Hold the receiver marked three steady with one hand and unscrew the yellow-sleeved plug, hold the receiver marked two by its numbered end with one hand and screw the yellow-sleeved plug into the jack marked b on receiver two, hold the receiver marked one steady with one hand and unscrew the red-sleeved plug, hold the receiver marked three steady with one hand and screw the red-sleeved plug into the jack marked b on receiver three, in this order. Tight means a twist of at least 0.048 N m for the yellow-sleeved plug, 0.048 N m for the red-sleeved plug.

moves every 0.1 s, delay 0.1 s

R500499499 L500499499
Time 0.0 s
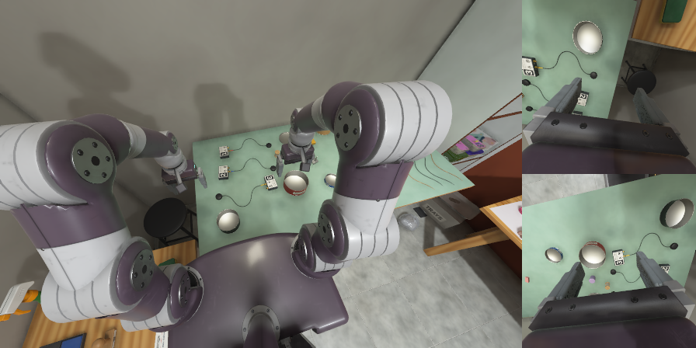C556 R529634344499600500404499473094e536533290 L436642329500600499403500474094e443537279

B500495500
B501483500
B502468500
B503457500
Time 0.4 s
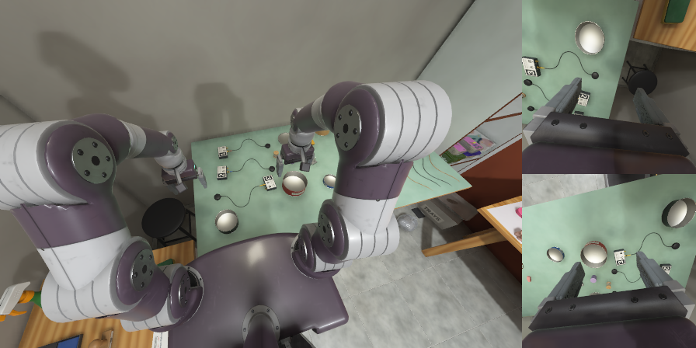C556 R530633344500600500404500473094e538533291 L437642330501600499403501474094e444537279

B504451500
B504450500
B503458500
B502472500
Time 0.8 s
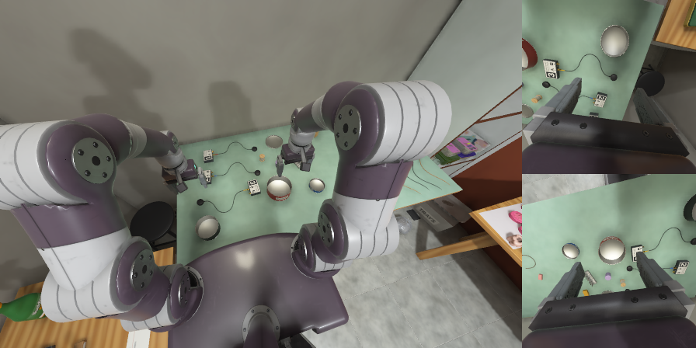C556 R528634344499600499404499473094e532533289 L436642329500600499403499474094e439537277

B501487499
B503496492
B508495477
B515490461
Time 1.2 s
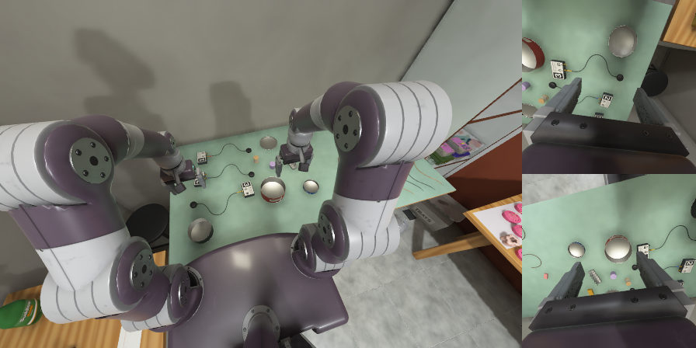C556 R528633344499600500404500473094e536533291 L436642329500600499403500474094e443537278

B520486448
B523483439
B525482435
B524483437
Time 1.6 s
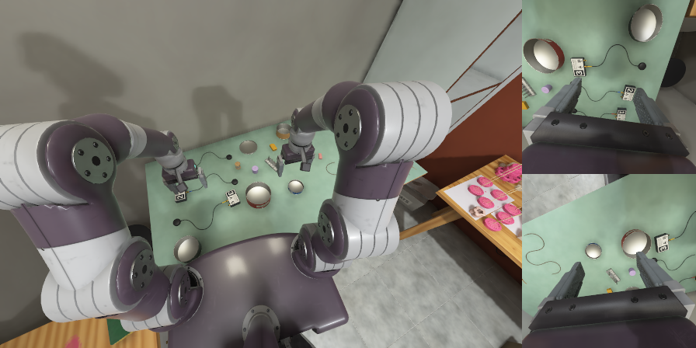C556 R529634344499600500404499473094e535533289 L437642329500600499403500474094e442537275

B522484443
B517488454
B512492468
B506496485
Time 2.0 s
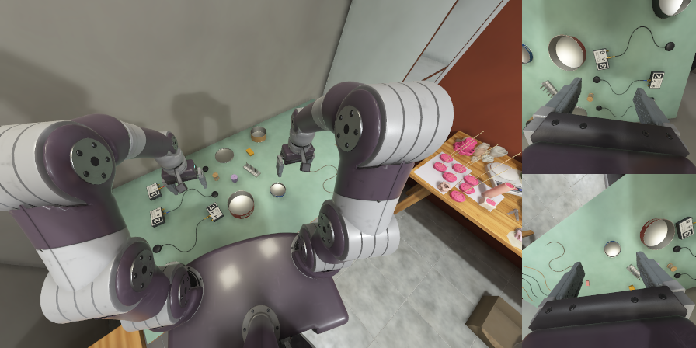C556 R529634343499600500404499473094e535533289 L436642329500600499403500474094e442537276

hold
hold
hold
hold
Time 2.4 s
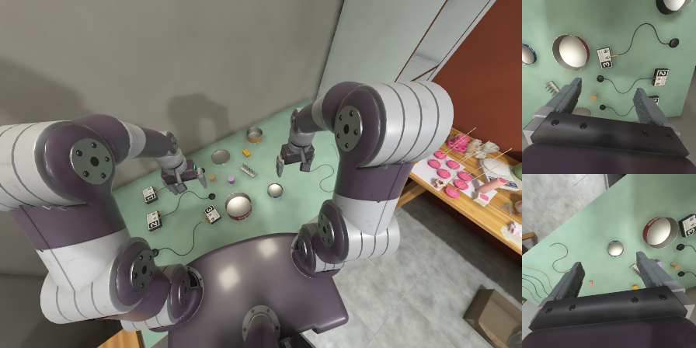C556 R529633344499600500404499473094e537533290 L436642329500600499403500474094e443537279

hold
hold
hold
hold
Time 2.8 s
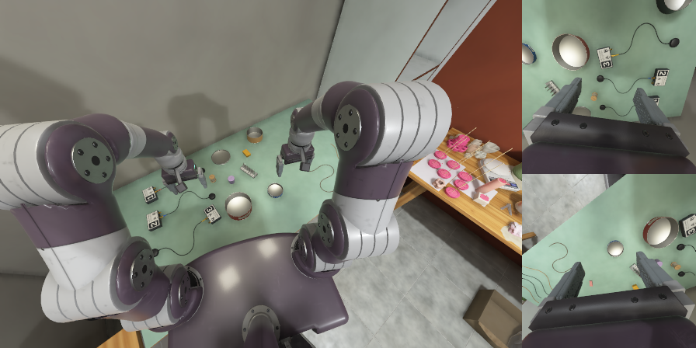C556 R529634344499600500404499473094e536533290 L436642329500600499403500474094e443537278

R484506491496508503460 L499508500498498499486
R468514484492517506460 L499518502496496498500
R457520481490523507460 L498525504496495498500
R450522479488526509462 L497528505495495497500
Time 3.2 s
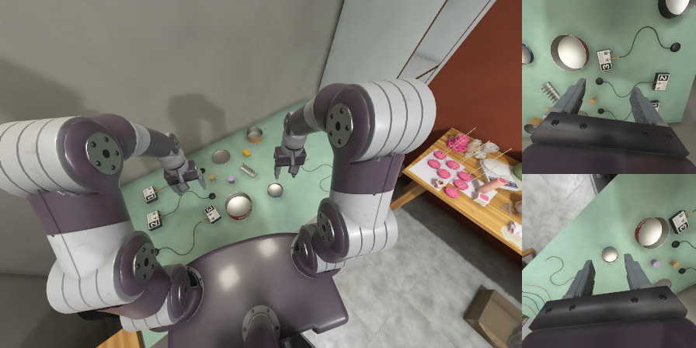C556 R520638340493599493401493491054e535534293 L436647331502600495405500470080e442540283

R447522477487528510500 L497529505495494497500
R447522476486528510500 L498528504495494497500
R447522476487528511500 L499528504495494497500
R447521477487528511500 L499528504495494497500
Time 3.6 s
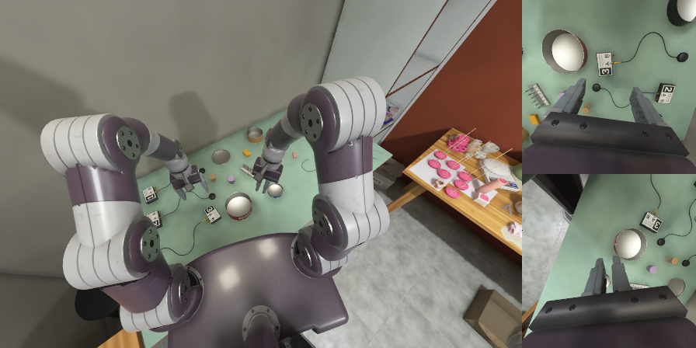C556 R497648330475595479408483534016e528538301 L435660332508599486408502462080e439548295

R447521477487528511500 L498529504495494498500
R447521478487528511500 L498529504495494498500
R448521479487529511500 L499528504495494497500
R448520479487529511500 L499528505495494497500
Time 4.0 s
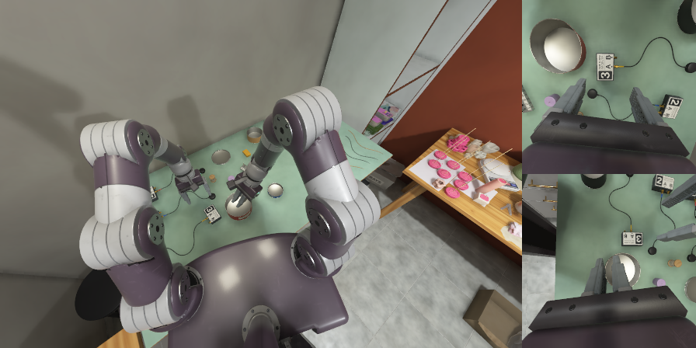C556 R473658320453585477433483572016e519546307 L435674335513597478412501453080e435559306

R449520480487529511500 L499528505495494497500
R449520481487528511500 L498528504496494497500
R449520481487528510500 L499528504495494497500
R452519482488527510500 L499527505495494498500
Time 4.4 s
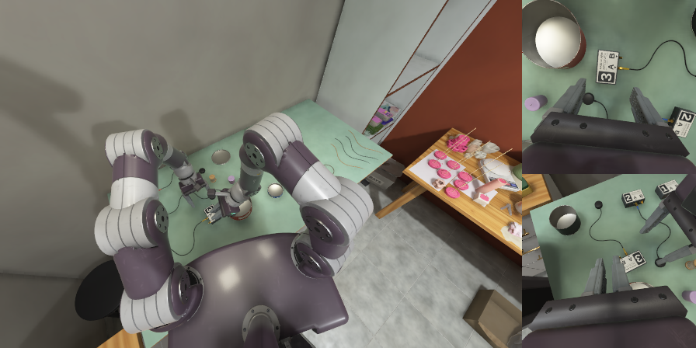C556 R450668312433573485472494596016e506558307 L434687337520594472417501445080e431573314

R465514487491521508500 L499520503497496499500
R479509491495514505500 L500512501499497499500
R492504495498507503500 L501504501
R499500498
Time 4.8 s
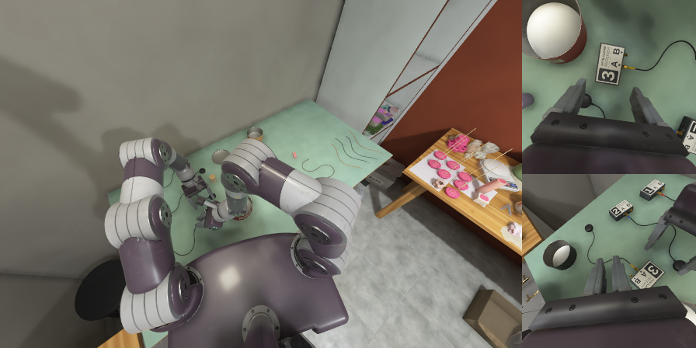C556 R437674307425566496499504600016e496569301 L434695338524592468420500440080e429583319

L502499500500500500500
R501499499500500500500
hold
L500499499
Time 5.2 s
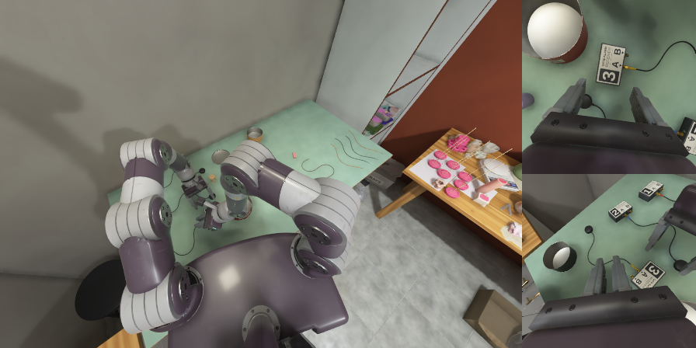C556 R436674307424565497500505600016e495569301 L434695339524592468420500440080e429584319

hold
hold
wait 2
R501499499 L501498499
L502498499
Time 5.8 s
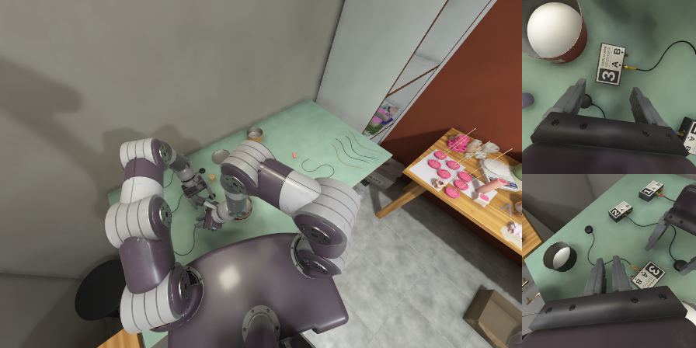C556 R436674307424565497500505600016e495569301 L434695339524592468420500440080e429584319

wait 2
R501499499
hold
L501503499
L503511498
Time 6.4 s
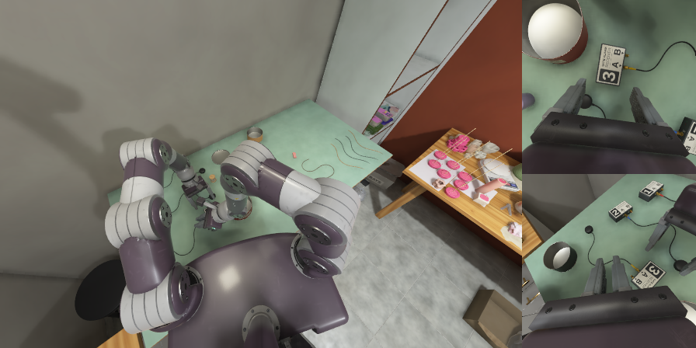C556 R436674307424565497500505600016e495569300 L434695339524592468420500440080e429584319

R501499499 L504517497
L504519496
L504518495500500500492
L505517495
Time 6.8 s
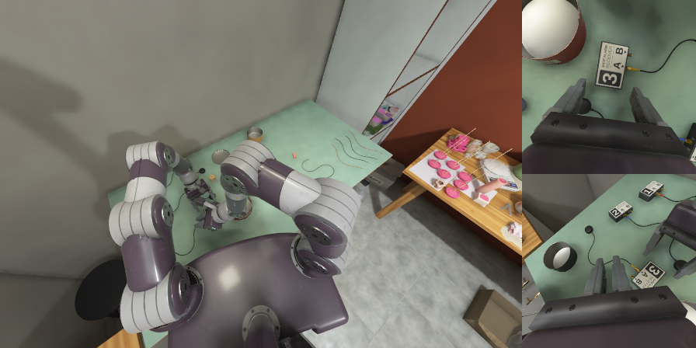C556 R436674307424565497500505600016e495569300 L435701338524592468420500440080e429589321

L504514496
L503509497
L502505497501500500460
L501501498501500500460
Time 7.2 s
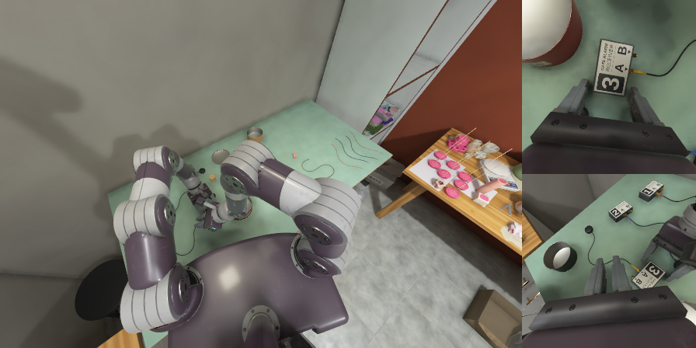C556 R436674307424565497500504600016e495569300 L436708336524592468420500440072e430594322

L501500499500500500490
R501499499 L501500499500500501490
L499494497500495502490
L494483494498487503500
